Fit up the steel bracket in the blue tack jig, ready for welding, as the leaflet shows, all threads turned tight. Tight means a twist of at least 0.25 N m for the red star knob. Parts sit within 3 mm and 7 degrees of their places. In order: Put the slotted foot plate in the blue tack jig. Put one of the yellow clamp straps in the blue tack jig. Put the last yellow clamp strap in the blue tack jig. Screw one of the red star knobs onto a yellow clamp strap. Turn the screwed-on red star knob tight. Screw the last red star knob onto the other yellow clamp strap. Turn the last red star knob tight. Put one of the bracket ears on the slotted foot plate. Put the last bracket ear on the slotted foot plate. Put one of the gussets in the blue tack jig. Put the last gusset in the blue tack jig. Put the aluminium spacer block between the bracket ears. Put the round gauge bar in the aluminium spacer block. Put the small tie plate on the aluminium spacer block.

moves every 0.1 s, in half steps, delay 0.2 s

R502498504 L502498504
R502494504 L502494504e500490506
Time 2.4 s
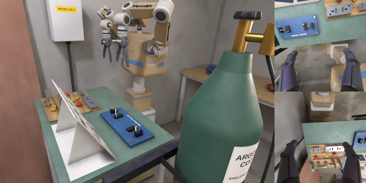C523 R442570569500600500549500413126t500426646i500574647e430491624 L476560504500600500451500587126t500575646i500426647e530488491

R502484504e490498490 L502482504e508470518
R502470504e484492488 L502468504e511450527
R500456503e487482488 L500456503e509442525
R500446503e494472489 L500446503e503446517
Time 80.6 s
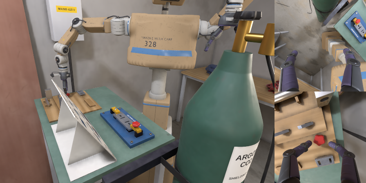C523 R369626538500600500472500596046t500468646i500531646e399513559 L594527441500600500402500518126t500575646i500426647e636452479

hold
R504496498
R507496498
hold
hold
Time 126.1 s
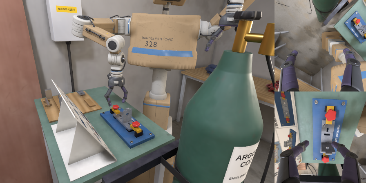C523 R470603455500600499582500557063t500460646i500540646e428510473 L594527441500600500402500518126t500575646i500426647e637452479

R399498545e429498579
R398496547e432494587
R397496546
R399498545
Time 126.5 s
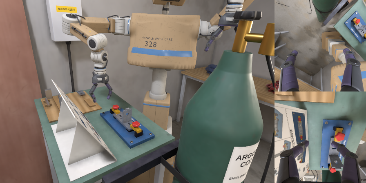C523 R447603465500600500582500557063t500460646i500540646e410509489 L594527441500600500402500518126t500575646i500426647e637452479

R399498545
R399496545
R397496546
R399496545
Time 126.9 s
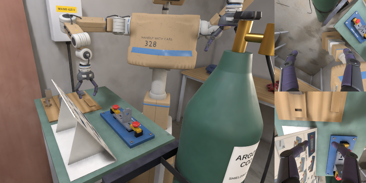C523 R425603474501600500582499557063t500460646i500540646e399509510 L594527441500600500402500518126t500575646i500426647e637452479

R401496544
R401496544
R401498544
R413508539
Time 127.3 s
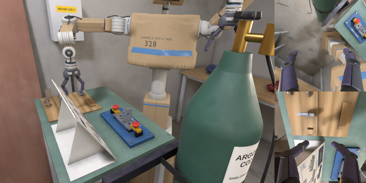C523 R403603483501600500582499557063t500460646i500540646e395511529 L594527441500600500402500518126t500575646i500426647e637452479

R432518532
R461524518
R485522508
R500512503
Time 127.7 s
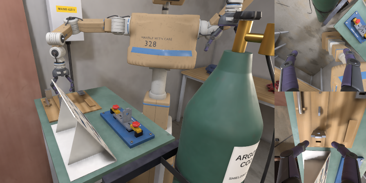C523 R385606491501600500582499557063t500460646i500540646e394512537 L594527441500600500402500518126t500575646i500426647e637452479

hold
R503498503
hold
R501498501
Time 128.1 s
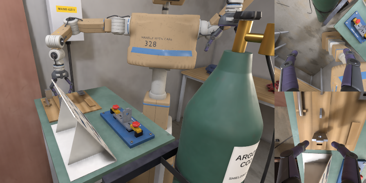C523 R385609491500600500582500557063t500460646i500540646e394513537 L594527441500600500402500518126t500575646i500426647e637452479

R503504500
R503512500
R501522499
R500532500
R501528501499500501500
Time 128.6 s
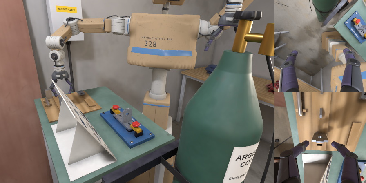C523 R384611491500600500582500557063t500460646i500540646e394513536 L594527441500600500402500518126t500575646i500426647e637452479

R501518501t500505500i500495500
R503508503
Rt500505500i500495500
R503498503t500505500i500495500
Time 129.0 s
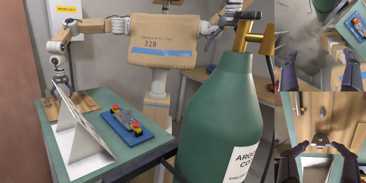C523 R384617491500600500582500557061t500461646i500539646e394514533 L594527441500600500402500518126t500575646i500426647e637452479

Rt500505500i500495500
R501500501t500501500i500501500
Rt500510498i500483497
Rt500522493i500466489
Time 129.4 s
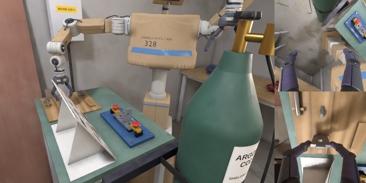C523 R384618491500600500582500557051t500467646i500535647e395514533 L594527441500600500402500518126t500575646i500426647e637452479

R503494503t500530489i500455481
R501484501
R503470500t500531488i500455480
R510446498
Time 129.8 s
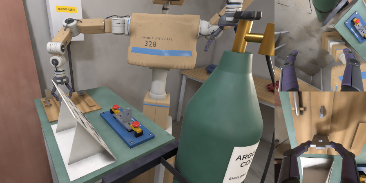C523 R384618491500600500582500557047t500469645i500533646e394514533 L594527441500600500402500518126t500575646i500426647e637452479

R521428495
R549428486
R577442476
R592468469
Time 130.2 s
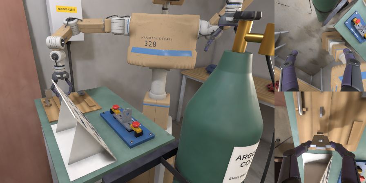C523 R386609490499600499582501557047t500469645i500533646e394513537 L594527441500600500402500518126t500575646i500426647e637452479

R601488466
R607496466
R608496467e508490422 Le499502499
R605496467e514488415
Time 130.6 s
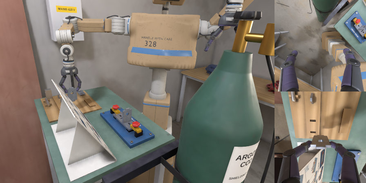C523 R404601484499600499582501557047t500469645i500533646e394511532 L594527441500600500402500518126t500575646i500426647e637452479

R602496467e523492409
R605496467e531496403
R605496467e538498401
R605496467e548496400
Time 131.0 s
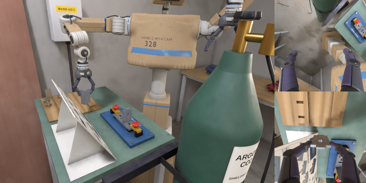C523 R426602477499600500582501557047t500469645i500533646e397510514 L594527441500600500402500518126t500575646i500426647e637452479

R602496467e559496402
R602496467e572486403
R604496469e579490410
R602494467e580496421
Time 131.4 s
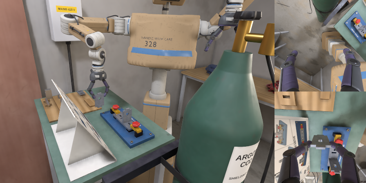C523 R448602469499600500582501557047t500469645i500533646e408509492 L594527441500600500402500518126t500575646i500426647e637452479

R598498469e583502432
R586508473e573510445
R569518480e562520460
R538524489e538522478
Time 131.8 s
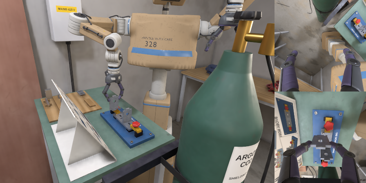C523 R470602462499600500582501557047t500469645i500533646e426508475 L594527441500600500402500518126t500575646i500426647e637452479

R513524498
R500514503
R497506503
R499500501
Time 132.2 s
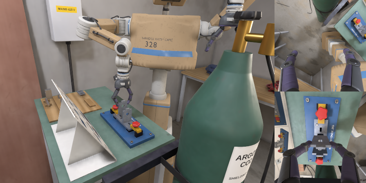C523 R480607458499600500582501557047t500469645i500533646e435512469 L594527441500600500402500518126t500575646i500426647e637452480

R499500501
hold
R500498503
hold
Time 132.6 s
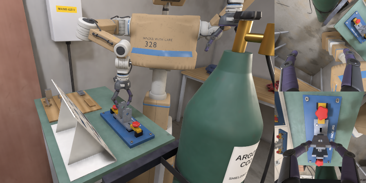C523 R480609458500600500582500557047t500469645i500533646e435513469 L594527441500600500402500518126t500575646i500426647e637452480

hold
hold
hold
R497496503
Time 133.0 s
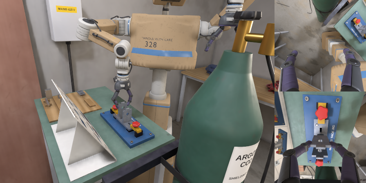C523 R480609458500600500582500557047t500469645i500533646e435514469 L594527441500600500402500518126t500575646i500426647e637452479

R496496504
hold
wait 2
R503500500501500499500
R504502498500500497500
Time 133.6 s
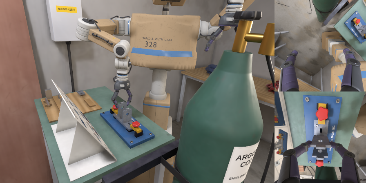C523 R480609458500600500582500557047t500469645i500533646e435514469 L594527441500600500402500518126t500575646i500426647e637452479

R503502500500500497500
R500502503
R500504503
R500508503
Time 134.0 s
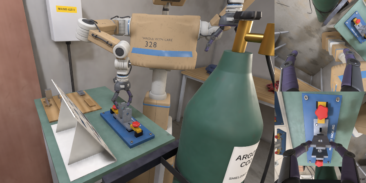C523 R480610458501600500582499557047t500469645i500533646e434514469 L594527441500600500402500518126t500575646i500426647e637452479

R500510503
R500508503
hold
R500498503
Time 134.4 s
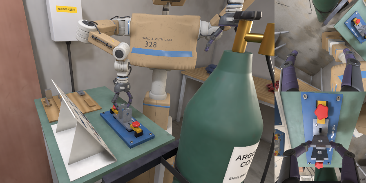C523 R480612458501600500582499557047t500469645i500533646e435516469 L594527441500600500402500518126t500575646i500426647e637452479

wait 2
R499498501t500516496i500475493
Rt500501500i500499500
R499496504t500498500i500502500
R499494504t500496500i500503500
R499484501t500493500i500506500
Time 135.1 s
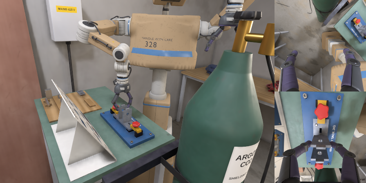C523 R480613458501600500582499557050t500468645i500535647e435517469 L594527441500600500402500518126t500575646i500426647e637452479

R497472503t500492500i500506500
R481460512t500495500i500503500
R460456522t500507501i500493500
R432474535499500499500t500512501i500488500
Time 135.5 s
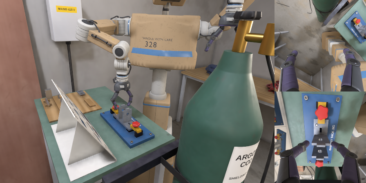C523 R480609458501600500582499557063t500460645i500540647e434515470 L594527441500600500402500518126t500575646i500426647e637452479

R411496545497500497500t500512500i500488500e416492563
R401508550497500497500t500512500i500488500
R401508550496500499500t500513500i500488500
R400510551t500503499i500496499
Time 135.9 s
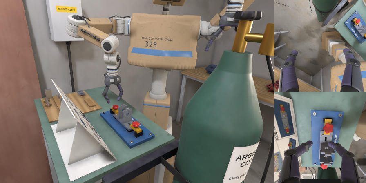C523 R464605466503600498582499557041t500472646i500529647e420510479 L594527441500600500402500518126t500575646i500426647e637452479

R401508550497500500500t500512496i500481494
R402508548499500499500t500504499i500495499
R401508550499500499500t500513496i500483494
R404508550496500499500t500496502i500504502
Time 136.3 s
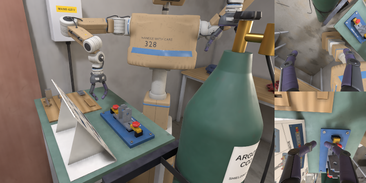C523 R442608476504600496582499557013t500484644i500514644e403512501 L594527441500600500402500518126t500575646i500426647e637452479

R405508548t500504499i500492498
R402508548497500500500t500494503i500508504
R402508548497500500500
R405506548497500500500
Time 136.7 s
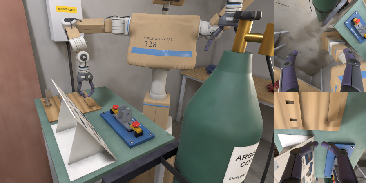C523 R421610486505600494582499557004t500488644i500509644e395513528 L594527442500600500402500518126t500575646i500426647e637452479

R404506547497500500500
R402508548496500499500
R405508548e510504539
R402508548496500502500e508506527
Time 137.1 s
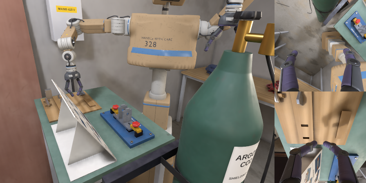C523 R400612496507599492582499557016t500483646i500516647e395514546 L594527441500600500402500518126t500575646i500426647e637452479

R407508547497500500500e505504510
R419516542497500500500
R436526533
R464528518
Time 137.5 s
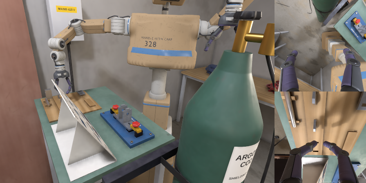C523 R379615506509599489582499557016t500483646i500516647e397515552 L594527442500600500402500518126t500575646i500426647e637452479

R487524507
R500512503
R501500501499500501500
hold
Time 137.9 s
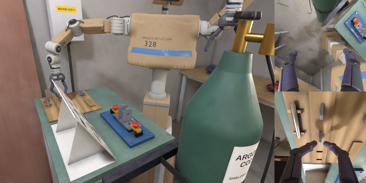C523 R372621509508599489582500557016t500483646i500516647e396515548 L594527441500600500402500518126t500575646i500426647e637452479

hold
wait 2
R506496500
hold
R504496501
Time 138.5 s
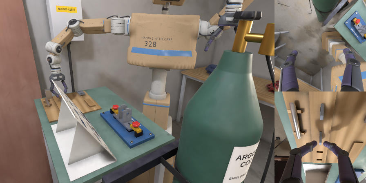C523 R372621509508599488582500557016t500483646i500516647e396515548 L594527441500600500402500518126t500575646i500426647e637452479

hold
hold
R501502501
R501510501
R501522501
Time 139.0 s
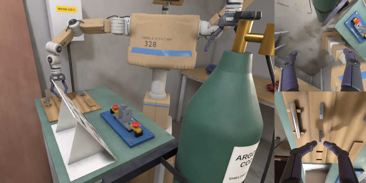C523 R372621509508599488582500557016t500483646i500516647e396515548 L594527441500600500402500518126t500575646i500426647e637452479

R503528500
R503524503
R503516503t500505500i500495500
R501508501
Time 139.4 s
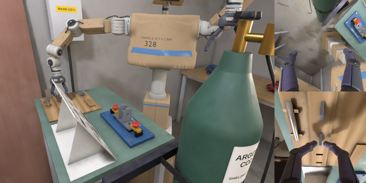C523 R372626509508599489582500557016t500483646i500516647e395516544 L594527441500600500402500518126t500575646i500426647e637452479

Rt500505500i500495500
R503498500t500505500i500495500
Rt500505500i500495500
R501498501t500505498i500493497
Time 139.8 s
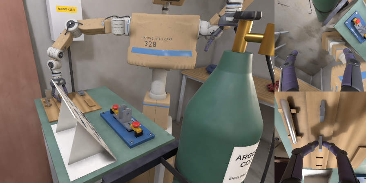C523 R372629509508599489582500557007t500488646i500512647e395517541 L594527441500600500402500518126t500575646i500426647e637452479

R501500501t500515492i500477488
R503498503t500524485i500464476
R503494503t500527483i500461472
R501484501t500527483i500460472
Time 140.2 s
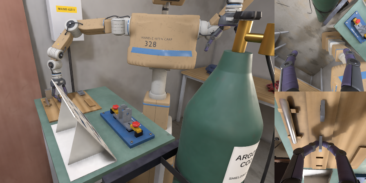C523 R372629509508599488582500557003t500491646i500510647e395517541 L594527441500600500402500518126t500575646i500426647e637452479

R503470500
R513454495500492500500t500526484
R528444488500482500500e504486531
R554454474500462500500e500488514
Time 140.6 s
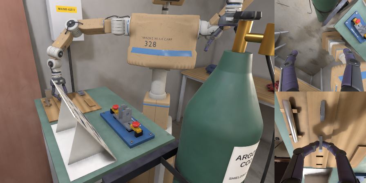C523 R372627509508599488582500557001t500492645i500510646e395516543 L594527441500600500402500518126t500575646i500426647e637452479

R578470461500442500500
R591478451501432499500
R593478448501430499500
R595478449499428499500
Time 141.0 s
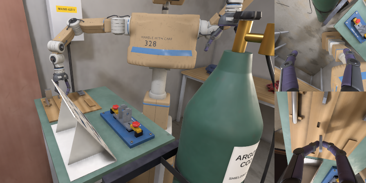C523 R382618503510599490563501577001t500492645i500510646e396514547 L594527442500600500402500518126t500575646i500426647e637452479

R598478449499428499500e496506446
R598478449501428499500e498510432
R598476449501428499500e503512421
R596476448500430500500e506504412
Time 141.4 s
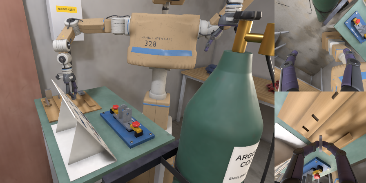C523 R403614492513599497515501599001t500492645i500510646e395514539 L594527441500600500402500518126t500575646i500426647e637452479

R602478447500428500500
R595478449500428500500
R595478452501430499500
R598476449501428499500
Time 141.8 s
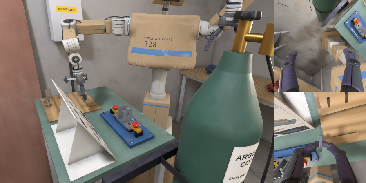C523 R423610480512599505462500592001t500492645i500510646e396515520 L594527441500600500402500518126t500575646i500426647e637452479

R598478449500430497500e557476381 L503498503
R598478449499430499500e570466388
R596476450500430500500e587460393
R599476450500428500500e597460399
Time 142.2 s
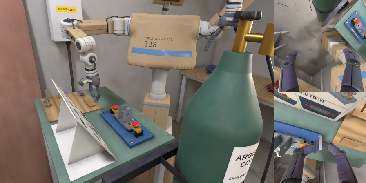C523 R444606469509599511419500559001t500492645i500510646e405513496 L594527441500600500402500518126t500575646i500426647e637452479

R595478452500428500500
R596478450499428499500
R595478452499430499500
R595484452499430499500
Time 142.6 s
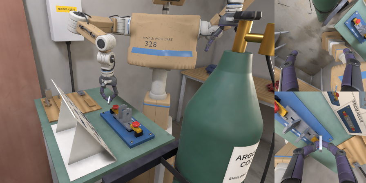C523 R465601458501599514400500509001t500492645i500510646e426506475 L594527441500600500402500518126t500575646i500426647e637452479

R591498453499432499500
R574532462499444499500
R546568477497464500500
R521584489497482500500
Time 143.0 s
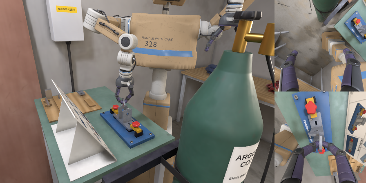C523 R485599447494599513410501457001t500492645i500510646e450503464 L594527441500600500402500518126t500575646i500426647e637452479

R503582500
R496562504
R494536503
R497516503
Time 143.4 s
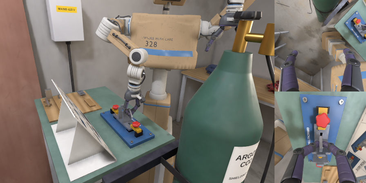C523 R492615443492599512418500442001t500492645i500510646e462514462 L594527441500600500402500518126t500575646i500426647e637452479

hold
R497498503
R497498503
hold
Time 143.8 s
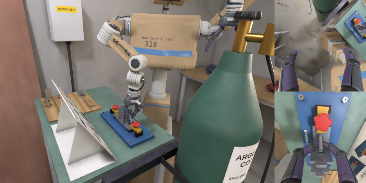C523 R492620443492599511418500443001t500492645i500510646e463518462 L594527441500600500402500518126t500575646i500426647e637452479

hold
R497498503
R496498504
hold
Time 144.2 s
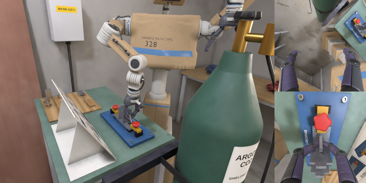C523 R491621443492599511418500443001t500492645i500510646e463518462 L594527441500600500402500518126t500575646i500426647e637452479

hold
hold
hold
hold
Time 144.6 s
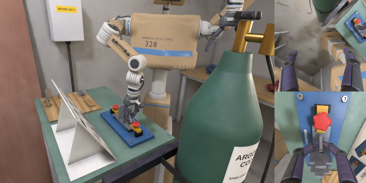C523 R491621444492599511418500443001t500492645i500510646e462518462 L594527441500600500402500518126t500575646i500426647e637452479

Ri500460471
hold
hold
hold
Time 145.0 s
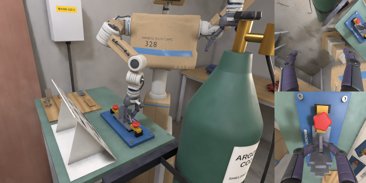C523 R491621444492599511418500443001t500492645i500510646e462518462 L594527441500600500402500518126t500575646i500426647e637452479

R496498504497500497500
R496498504493500496500
R496498504487500496500
R496500507481500493500
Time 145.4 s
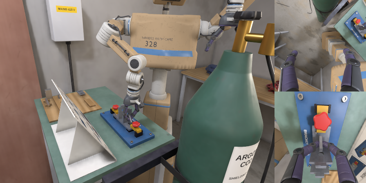C523 R491621444493599510418500443001t500492645i500510646e461518462 L594527441500600500402500518126t500575646i500426647e637452479

R495500509479498491500
R495498509480498489500
R495498506486500492500
R497498506490500496500
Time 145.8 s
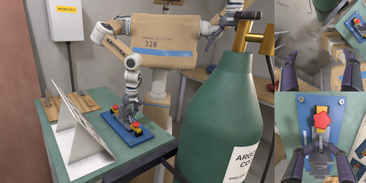C523 R491621444497600498418497442001t500492645i500510646e454517463 L594527441500600500402500518126t500575646i500426647e637452479

R499498504
hold
hold
R500498500501502499500
